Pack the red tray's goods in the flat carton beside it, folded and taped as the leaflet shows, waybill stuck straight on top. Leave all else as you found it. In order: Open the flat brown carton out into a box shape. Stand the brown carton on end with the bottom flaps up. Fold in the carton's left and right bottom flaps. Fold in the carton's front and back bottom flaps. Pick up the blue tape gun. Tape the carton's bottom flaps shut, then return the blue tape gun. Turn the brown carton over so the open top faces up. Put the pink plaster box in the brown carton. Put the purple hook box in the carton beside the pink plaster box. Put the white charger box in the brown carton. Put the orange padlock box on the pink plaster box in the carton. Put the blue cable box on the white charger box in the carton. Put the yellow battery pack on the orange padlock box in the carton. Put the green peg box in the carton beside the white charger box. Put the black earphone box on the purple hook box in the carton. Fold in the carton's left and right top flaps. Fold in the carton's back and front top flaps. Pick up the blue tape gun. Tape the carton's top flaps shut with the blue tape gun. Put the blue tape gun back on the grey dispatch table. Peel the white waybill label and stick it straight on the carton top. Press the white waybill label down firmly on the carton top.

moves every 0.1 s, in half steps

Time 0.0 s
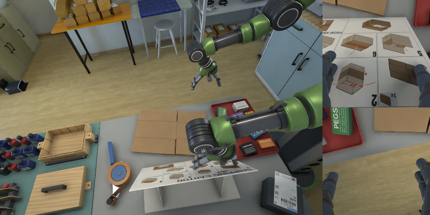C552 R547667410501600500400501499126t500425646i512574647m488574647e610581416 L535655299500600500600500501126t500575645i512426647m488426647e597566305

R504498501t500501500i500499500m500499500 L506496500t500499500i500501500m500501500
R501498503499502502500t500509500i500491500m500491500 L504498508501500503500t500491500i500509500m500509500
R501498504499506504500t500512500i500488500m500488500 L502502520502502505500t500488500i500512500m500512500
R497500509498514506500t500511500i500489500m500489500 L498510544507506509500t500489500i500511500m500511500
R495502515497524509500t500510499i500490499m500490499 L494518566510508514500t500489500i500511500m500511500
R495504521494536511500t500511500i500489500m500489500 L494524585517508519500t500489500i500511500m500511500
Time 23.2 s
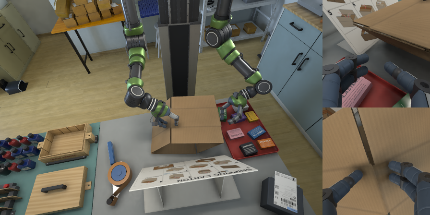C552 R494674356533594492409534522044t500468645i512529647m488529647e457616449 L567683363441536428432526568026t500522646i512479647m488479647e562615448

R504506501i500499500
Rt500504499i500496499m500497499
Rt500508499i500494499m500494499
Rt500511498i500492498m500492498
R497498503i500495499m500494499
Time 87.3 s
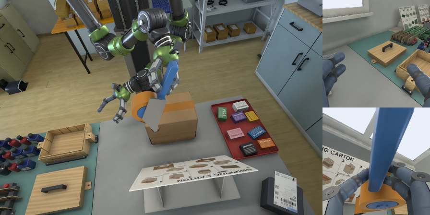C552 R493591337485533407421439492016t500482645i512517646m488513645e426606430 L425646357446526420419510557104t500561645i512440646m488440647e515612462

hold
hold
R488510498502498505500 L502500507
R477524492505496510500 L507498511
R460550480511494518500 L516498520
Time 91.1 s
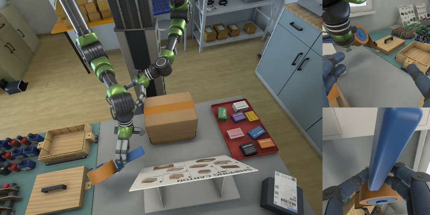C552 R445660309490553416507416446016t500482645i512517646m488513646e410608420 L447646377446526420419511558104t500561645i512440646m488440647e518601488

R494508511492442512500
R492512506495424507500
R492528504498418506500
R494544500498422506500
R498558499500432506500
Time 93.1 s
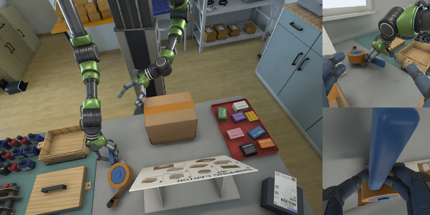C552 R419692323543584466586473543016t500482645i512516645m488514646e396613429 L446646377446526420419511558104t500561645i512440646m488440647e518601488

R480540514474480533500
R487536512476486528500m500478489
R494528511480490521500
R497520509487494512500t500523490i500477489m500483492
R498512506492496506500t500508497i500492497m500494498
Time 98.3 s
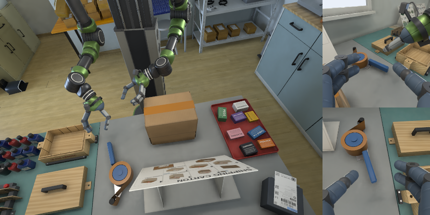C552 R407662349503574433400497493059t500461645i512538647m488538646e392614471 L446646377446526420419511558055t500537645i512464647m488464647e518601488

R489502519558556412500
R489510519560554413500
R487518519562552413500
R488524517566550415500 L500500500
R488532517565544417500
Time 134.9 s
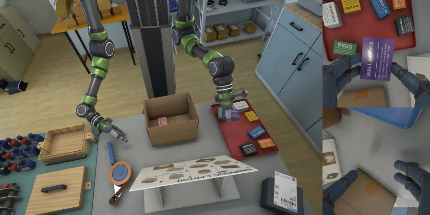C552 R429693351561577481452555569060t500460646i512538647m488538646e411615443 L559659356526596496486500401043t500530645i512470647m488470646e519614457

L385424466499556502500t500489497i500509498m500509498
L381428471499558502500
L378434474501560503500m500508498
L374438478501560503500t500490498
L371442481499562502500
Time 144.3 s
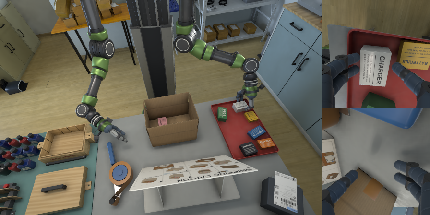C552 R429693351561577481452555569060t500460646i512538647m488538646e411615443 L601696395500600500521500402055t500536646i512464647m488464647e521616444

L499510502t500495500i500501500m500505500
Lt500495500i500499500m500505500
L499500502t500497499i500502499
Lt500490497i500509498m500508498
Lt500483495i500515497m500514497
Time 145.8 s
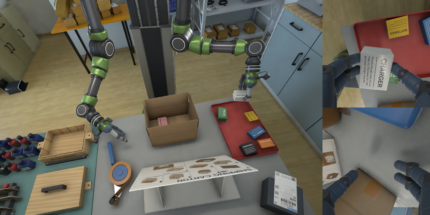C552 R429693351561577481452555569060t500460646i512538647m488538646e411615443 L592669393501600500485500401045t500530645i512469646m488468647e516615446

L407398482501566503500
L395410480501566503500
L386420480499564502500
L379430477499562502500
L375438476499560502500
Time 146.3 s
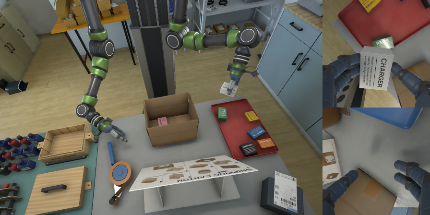C552 R429693351561577481452555569060t500460646i512538647m488538646e411615443 L570652389501600500443501418045t500531645i512469646m488468647e511614451

L371448474501556503500
L369454476501554503500
L365462474501552503500
L363468474499552502500
L363476474499550504500
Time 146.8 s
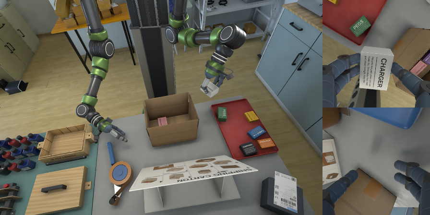C552 R429693351561577481452555569060t500460646i512538647m488538646e411615443 L543643383502600501417502445045t500531645i512469646m488468647e511613461

L361484473499548504500
L361492473499546504500
L361500473499544502500
L368508473499542502500
L375516476499538502500
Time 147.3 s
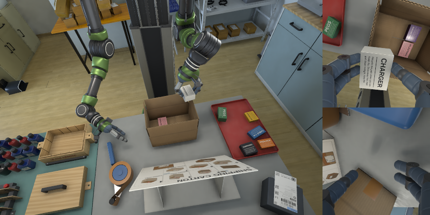C552 R429693351561577481452555569060t500460646i512538647m488538646e411615443 L515643377502600500404502473045t500531645i512469646m488468647e521613464

L399516480499530504500
L424514486501522504500
L456510493
hold
hold
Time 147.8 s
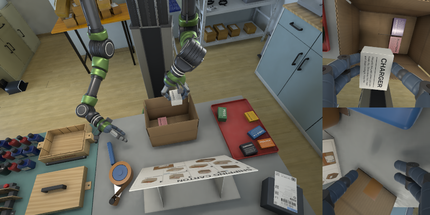C552 R429693351561577481452555569060t500460646i512538647m488538646e411615443 L503645375501600500401501485045t500531645i512469646m488468647e525614460

hold
hold
L499514502t500489498
L499532502
L499562502
L499588502
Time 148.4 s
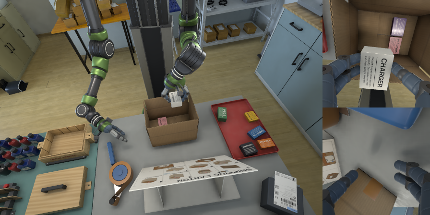C552 R429693351561577481453555569060t500460646i512538647m488538646e411615443 L503650374500600501401500485045t500531645i512469646m488469647e526614461

L501612503
L501624503
L501630503
L501630503
L501626503
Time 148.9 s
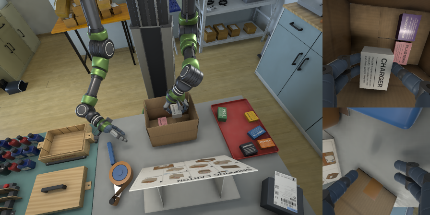C552 R429693351561577481452555569060t500460646i512538647m488538646e411615443 L503675374500600501401500485045t500531645i512469646m488469647e526613462

L501618503
L501600504
L501580504
L499554502
L499532502498500499500t500492499i500507499m500507499
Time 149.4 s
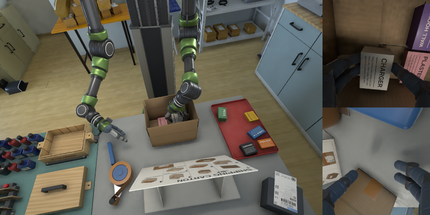C552 R429693351561577481452555569060t500460646i512538647m488538646e411615443 L503695375500600501401500485045t500531645i512469646m488469647e525614459

L499516502t500497500i500502500m500503500
Lt500501500i500499500m500499500
Lt500502500i500498500m500498500
L501500503t500503500i500497500m500496500
Lt500504500i500496500m500496500
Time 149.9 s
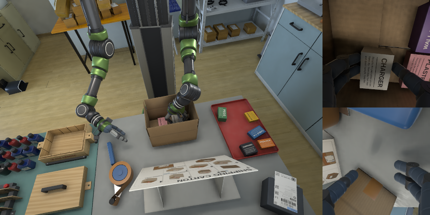C552 R429693351561577481453555569060t500460646i512538647m488538646e411615443 L503697375500600500401500485051t500534645i512467646m488466647e526614459

Lt500506500i500495500m500495500
Lm500497500
Lt500503500
hold
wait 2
L500488500
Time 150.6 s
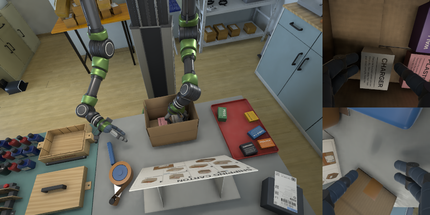C552 R429693351561577481452555569060t500460646i512538647m488538646e411615443 L503697375500600500401500485059t500539645i512462646m488462647e526614459

L500472500
L499444502
L501418503
L501392503
L499374502
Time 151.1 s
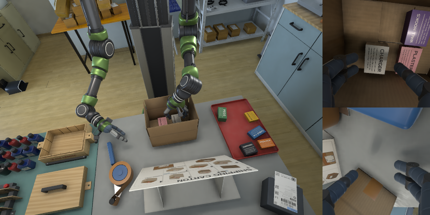C552 R429693351561577481453555569060t500460646i512538647m488538646e411615443 L503683374500600500401500485059t500539645i512462646m488462647e526614462

L499364502
L501360503
L506364500
L514372496500496500500t500499500i500501500m500501500
L538398488500490500500t500496500i500503500m500503500
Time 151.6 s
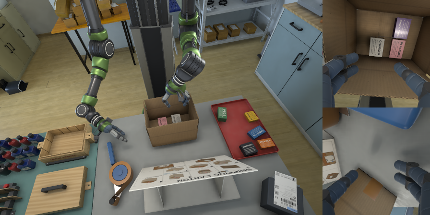C552 R429693351561577481453555569060t500460646i512538647m488538646e411615443 L504655374500600499401500484059t500539645i512462646m488463647e526613463

L564426480502484501500t500499500i500501500m500501500
L593460471502478501500
L615484462500472500500
L629502458501468498500
L634510456501464498500
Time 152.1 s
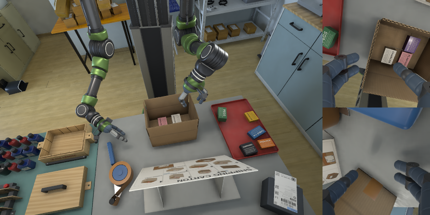C552 R429693351561577481453555569060t500460646i512538647m488538646e411615443 L525649367499600500406499467057t500538645i512464646m488464647e522615455

L636514456501464498500
L636516456501462498500
L636520456501462498500
L636522456499460497500
L634526456499460497500
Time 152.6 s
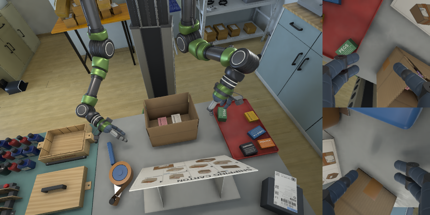C552 R429693351561577481453555569060t500460646i512538647m488538646e411615443 L552653357499600500418499443057t500538645i512464646m488464647e525616442

L633528457499458497500
L631532457499456497500
L631536457499454497500
L629540458499452497500
L629544458501450498500
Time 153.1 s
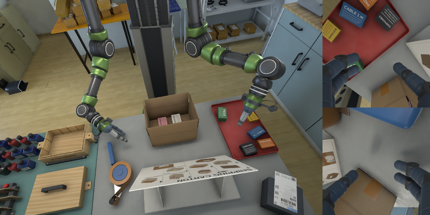C552 R429693351561577481452555569060t500460646i512538647m488538646e411615443 L579660348499600500440500420057t500538645i512464646m488464647e535614430

L626550459501446498500
L622558460499442497500
L618566460499438497500
L611576462499434497500
L598584468499432497500
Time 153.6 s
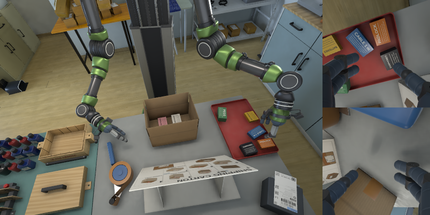C552 R429693351561577481452555569060t500460646i512538647m488538646e411615443 L604673340499600501479500402057t500538645i512463646m488464647e547610419

L581588473499432496500
L557578482499440496500
L536560489499454496500
L517536495499472497500
L505518498499486497500
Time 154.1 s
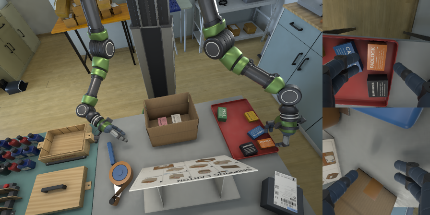C552 R429693351561577481452555569060t500460646i512538647m488538646e411615443 L614686336499600501513501401057t500538645i512463646m488464647e554606413

hold
hold
hold
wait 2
L499510502t500497500i500503500m500503500
L499522502t500494499i500505499m500505499
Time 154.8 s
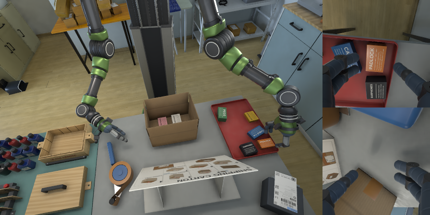C552 R429693351561577481452555569060t500460646i512538647m488538646e411615443 L614687336500600500515500401057t500537645i512464646m488464647e554606413

L499542502t500497500i500503500m500503500
L500554500t500492499i500506500m500506499
L497558501t500501500i500500501m500499500
L497550501m500499500
L499534504
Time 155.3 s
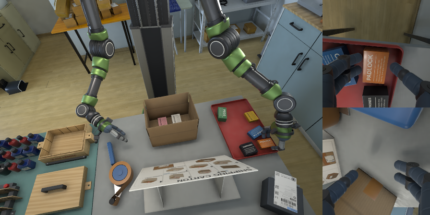C552 R429693351561577481452555569060t500460646i512538647m488538646e411615443 L614698336500600501515501401048t500533645i512468647m488468646e558603408

L499520502t500496501i500505500m500504501
Lt500496500m500505500
Lt500496500
Lt500498499i500502499m500502499
Lt500489497i500508498m500508498
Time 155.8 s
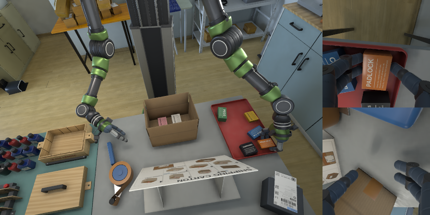C552 R429693351561577481452555569060t500460646i512538647m488538646e411615443 L614701336500600500515500401042t500530645i512471647m488471646e559601407

Lt500481494i500515496m500514496
L497496501t500477492i500518495m500517495
L497486501i500519495m500518495
L497472503t500480494
L495444502498506499500t500481494i500518495
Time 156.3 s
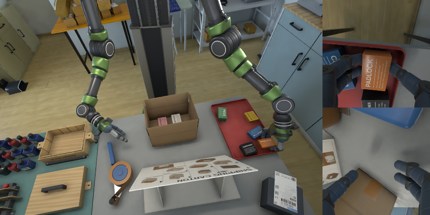C552 R429693351561577481452555569060t500460646i512538647m488538646e411615443 L614698336500600500514500401038t500527644i512472646m488472646e558602408

L490420505500514500500t500482495m500517496
L478396509500528500500i500517496m500516496
L464384513500538500500t500482495i500516496
L445382519500548500500t500483495m500515496
L427386521500554500500i500515496m500514496
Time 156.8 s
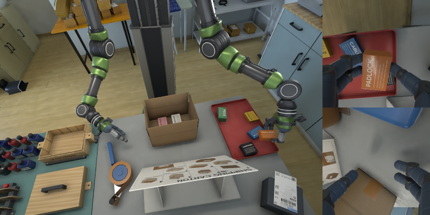C552 R429693351561577481452555569060t500460646i512538647m488538646e411615443 L608677338501600500491500400038t500528644i512473646m488472646e550608416

L410396526502556501500t500484495i500514496
L399408528501556503500t500484496m500513497
L389420533501554503500
L382428535501552503500
L376438535501548503500
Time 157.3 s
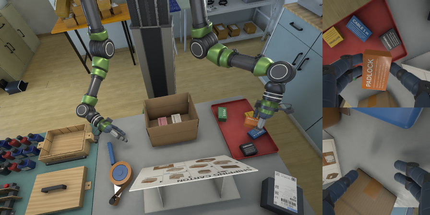C552 R429693351561577481452555569060t500460646i512538647m488538646e411615443 L587660344501600500455500411038t500528644i512473646m488472646e540613424

L373444536501546503500
L371450536501544503500t500485496i500513497
L369456537499542502500m500512497
L369460537499542502500t500486496
L366464538499540502500
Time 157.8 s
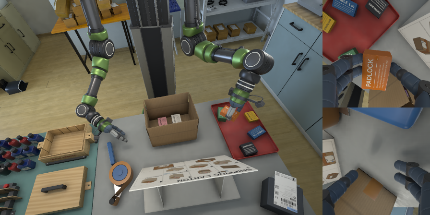C552 R429693351561577481452555569060t500460646i512538647m488538646e411615443 L560650351501600499430500428039t500528644i512473646m488472646e530615434

L366468538501538503500
L366474538502536501500
L364478537502536501500
L364482537501536503500
L364486539501534503500
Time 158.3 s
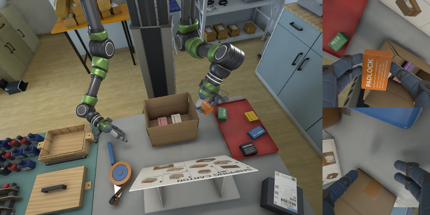C552 R429693351561577481452555569060t500460646i512538647m488538646e411615443 L533645358501600500414501449039t500528644i512473646m488472646e524616445

L364488539501534503500
L364492539499532502500
L364496539499532502500
L364502539499530502500
L364508537501530503500
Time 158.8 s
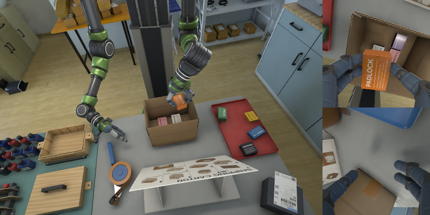C552 R429693351561577481452555569060t500460646i512538647m488538646e411615443 L505644366502600500405502469039t500528644i512473646m488472646e525615453

L369514537501528504500
L378518534501526504500
L401516529501520503500
L427512521499516502500
L455508514
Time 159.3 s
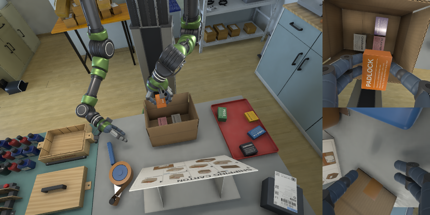C552 R429693351561577481452555569060t500460646i512538647m488538646e411615443 L484647372501600500401501484039t500528644i512473646m488472646e528615453

hold
hold
L499500502501500503500
hold
hold
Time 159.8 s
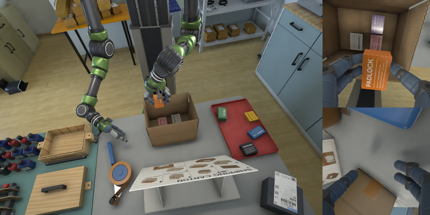C552 R429693351561577481453555569060t500460646i512538647m488538646e411615443 L483648372500600500401500485039t500528644i512473646m488472646e528615453

hold
L499512502
L501528503
L501556503
L501578503
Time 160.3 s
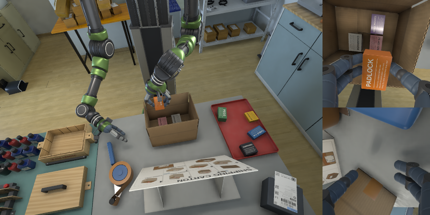C552 R429693351561577481453555569060t500460646i512538647m488538646e411615443 L482654372500600500401500485039t500528644i512473646m488472646e529615454

L501600503
L501614503
L502620505498502499500
L503620503
L503616503
